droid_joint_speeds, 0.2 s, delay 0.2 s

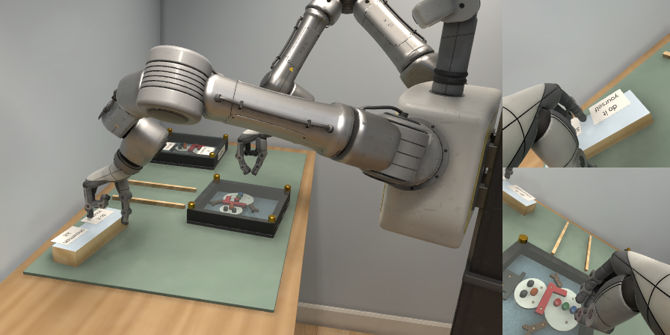R joints 128 41 -130 121 -122 40 -65, 541 -97 120, 0 0 -100, 99 11 0, 5, tips 17 40 134, 25 61 135, 7 62 136, -11 43 72. L joints 97 63 -110 89 -110 48 -104, 704 291 83, -2 0 -100, -96 -26 2, 49, tips 11 -7 134, 16 -96 136, 6 -47 80, -11 -44 71. Torso joints 653. Base. Camera -94 1113 635, 43 -83 -35, -87 -48 6

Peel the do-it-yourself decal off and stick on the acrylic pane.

[0.00, 0.00, 0.00, 0.00, 0.00, 0.00, 0.00, 0.95, 0.000, 0.000, 0.000, 0.000, 0.000, 0.000, 0.000, 0.000, 0.000, 0.000, 0.000, 0.000, -0.06, -0.03, 0.03, -0.19, 0.16, -0.08, -0.27, 0.59, 0.001, 0.032, 0.000, -0.002, -0.028, 0.002, 0.000, 0.002, 0.007, 0.000, 0.000, 0.000, 0.000, 0.000, 0.000, 0.00]
